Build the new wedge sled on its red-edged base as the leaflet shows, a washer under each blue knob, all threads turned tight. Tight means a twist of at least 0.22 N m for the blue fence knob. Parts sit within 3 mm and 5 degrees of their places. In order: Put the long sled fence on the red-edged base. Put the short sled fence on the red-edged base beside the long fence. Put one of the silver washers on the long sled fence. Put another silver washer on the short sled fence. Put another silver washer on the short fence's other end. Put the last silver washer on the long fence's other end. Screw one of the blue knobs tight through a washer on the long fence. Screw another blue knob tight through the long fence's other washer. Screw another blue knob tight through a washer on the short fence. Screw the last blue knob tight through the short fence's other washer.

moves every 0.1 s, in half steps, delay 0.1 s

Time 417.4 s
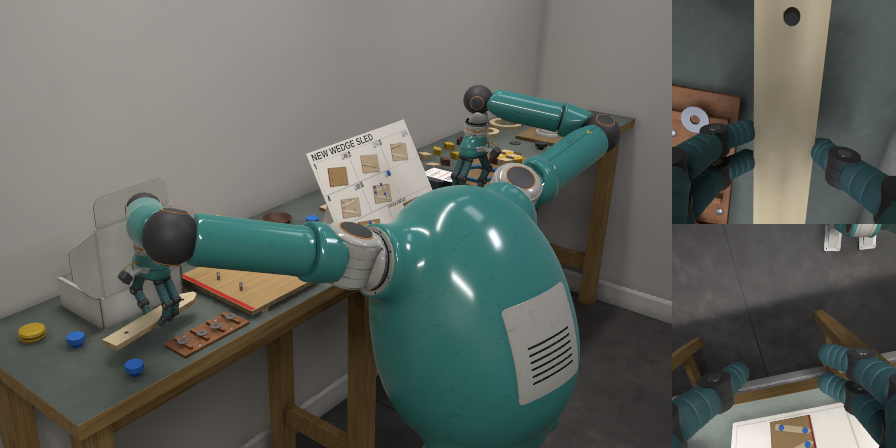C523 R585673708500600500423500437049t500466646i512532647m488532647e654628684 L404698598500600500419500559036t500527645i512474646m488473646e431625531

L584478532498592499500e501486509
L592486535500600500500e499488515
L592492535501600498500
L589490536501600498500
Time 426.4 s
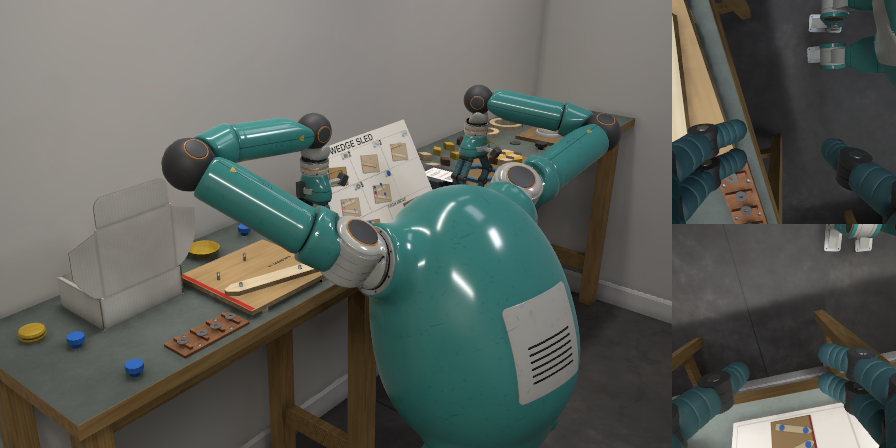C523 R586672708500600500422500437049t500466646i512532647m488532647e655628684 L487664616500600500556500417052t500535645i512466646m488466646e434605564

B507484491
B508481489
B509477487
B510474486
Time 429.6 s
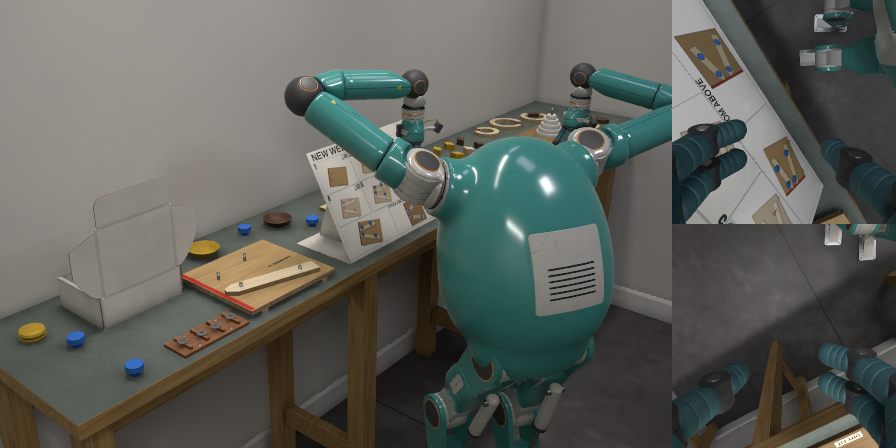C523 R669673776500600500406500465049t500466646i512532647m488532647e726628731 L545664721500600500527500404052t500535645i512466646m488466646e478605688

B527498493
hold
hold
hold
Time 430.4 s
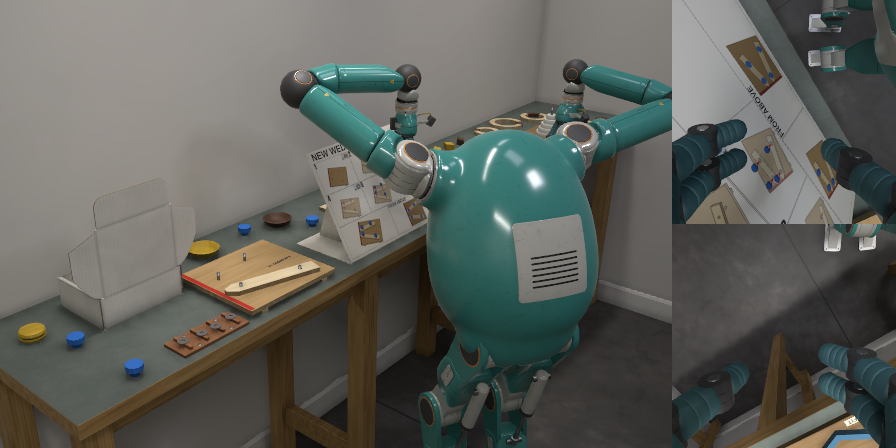C523 R668673786500600500406500467049t500466646i512532647m488532647e724628740 L543664733500600500525500403052t500535645i512466646m488466646e475605702

hold
L500500500
hold
L499498502t500499500
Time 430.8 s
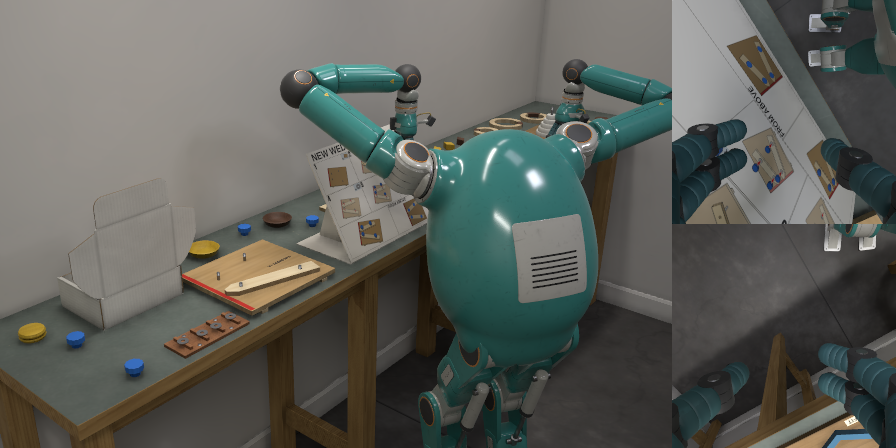C523 R668673786500600500406500467049t500466646i512532647m488532647e724628740 L543664733500600500525500403052t500535645i512466646m488466646e475605702

L499486504500498500500t500496500i500503500m500503500
L497470508500494500500t500499500i500500501m500500501
L496448518500490500500t500496500i500503500m500503500
L489428530500486500500t500501500i500501500m500501500
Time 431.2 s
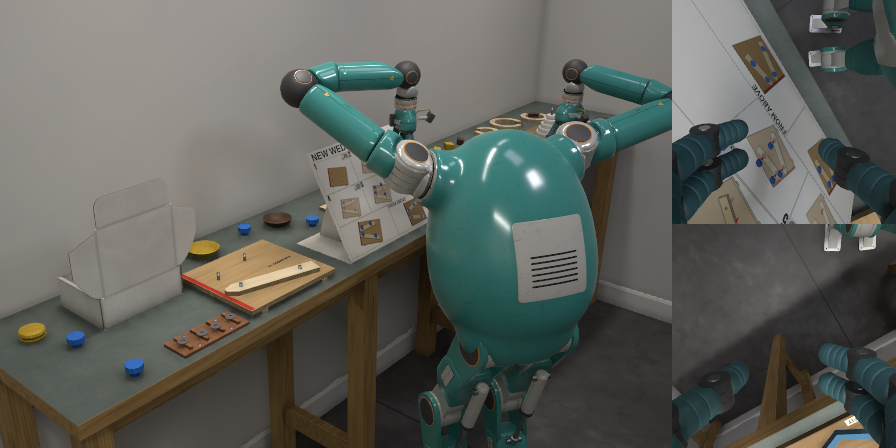C523 R668673787500600500406500467049t500466646i512532647m488532647e724628740 L543661734500600500527500404049t500533645i512467647m488467647e476605702

L477414547500480500500t500501500i500501500m500501500e515478499
L464412564499474502500e516478504
L451428578501472503500e516486514
L439448587501472503500e513496522
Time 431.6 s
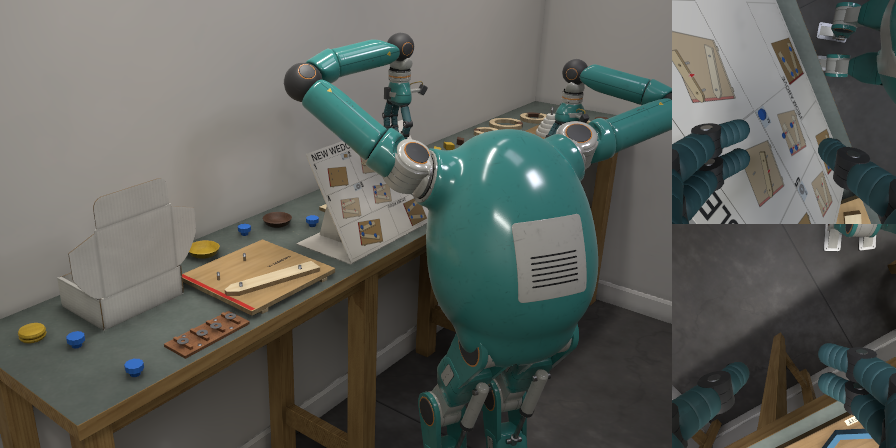C523 R668673786500600500406500467049t500466646i512532647m488532647e724628740 L538643744500600499540499409048t500533645i512468647m488468647e478601702

L428468593500472500500e509506527
L425484596500474500500e510510531
L422494598501474503500e514508537
L423506596501476503500e516512540
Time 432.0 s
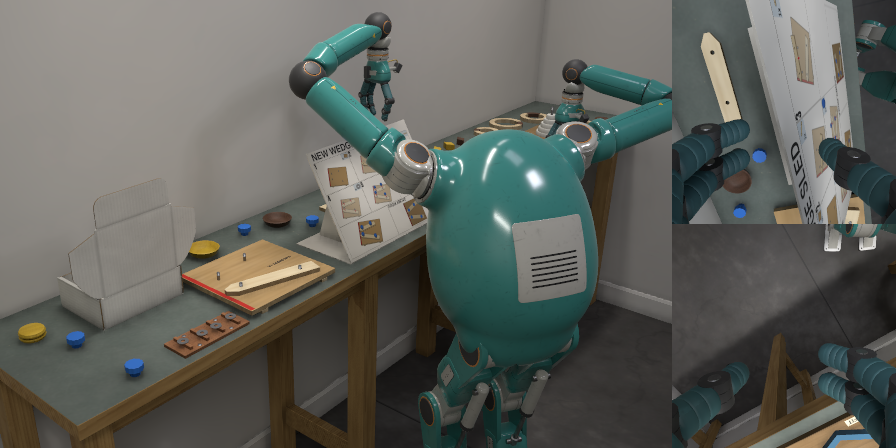C523 R668673787500600500406500467049t500466646i512532647m488532647e724628740 L524635764501600499558499419049t500534645i512468647m488468647e481601708

L427528591501478503500e513520541
L432554584501478503500e507530539
L450580563504484501500e494534523
L466606541502490501500
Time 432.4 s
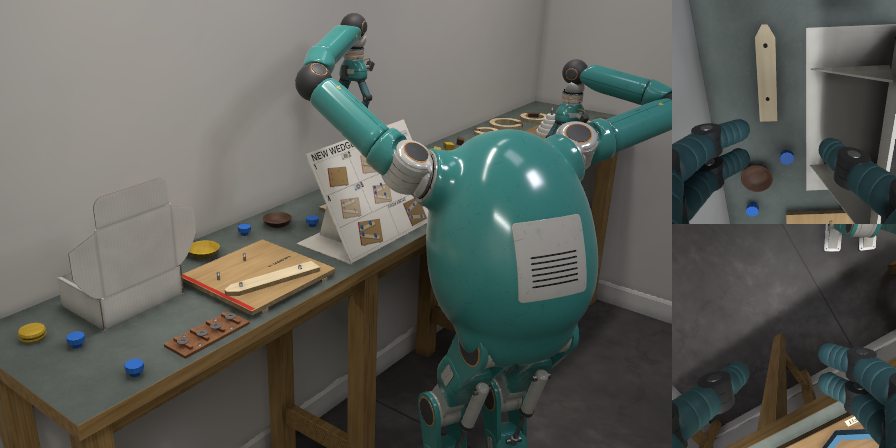C523 R668673787500600500406500467049t500466646i512532647m488532647e724628740 L508640783501600499572499430049t500534645i512468647m488468647e484605717

L482618519
L495622507502498501500
L500622500
L501620498e481538500
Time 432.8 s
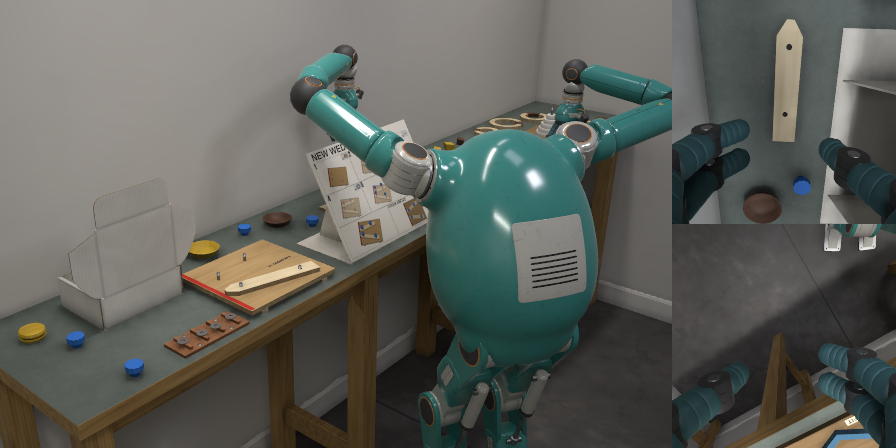C523 R668673787500600500406500467049t500466646i512532647m488532647e724628740 L503664789500600499575500434049t500534645i512468647m488468647e479615719

L501606498
L501588498
L500560500
L500536500
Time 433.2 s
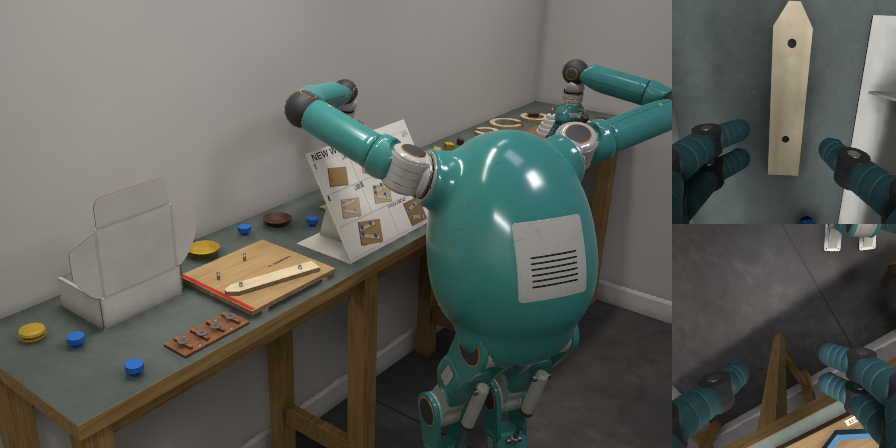C523 R668673787500600500406500467049t500466646i512532647m488532647e724628740 L504687789500600500575500434049t500534645i512468647m488468647e476623720

L500516500
hold
hold
L504510501
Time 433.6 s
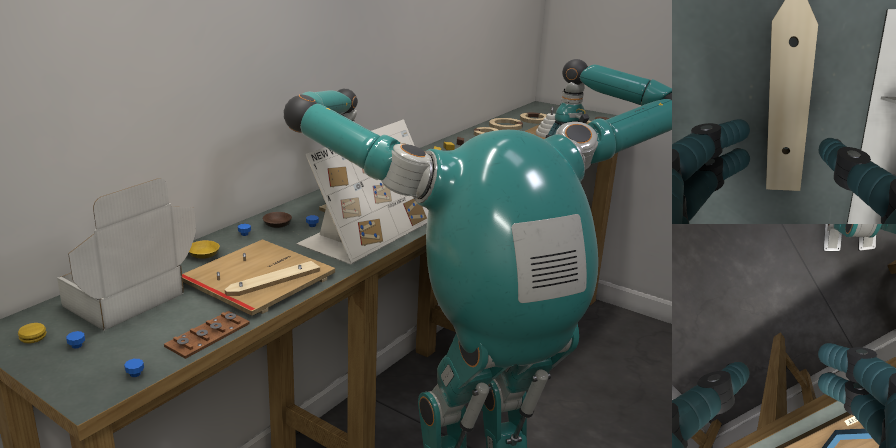C523 R668673787500600500406500467049t500466646i512532647m488532647e724628740 L504692789500600500575500434049t500534645i512468647m488468647e476625720

L506522502
L509536503
L511546504
L509546503500502500500
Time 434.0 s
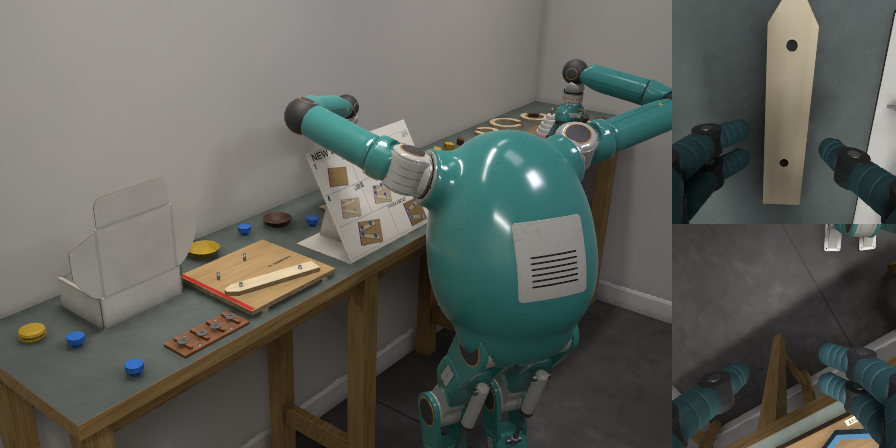C523 R668673787500600500406500467049t500466646i512532647m488532647e724628740 L505698790500600500575500434049t500534645i512468647m488468647e476627721

L504540501
L502532501
L500528500
L500520500
